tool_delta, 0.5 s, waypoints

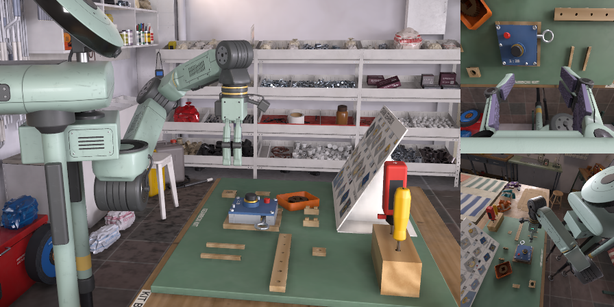R 10 296 1219, 0 100 0, -16 0 -99, 80. Base. Camera 502, 0 23 97, 100 1 0

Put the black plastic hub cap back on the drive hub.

done
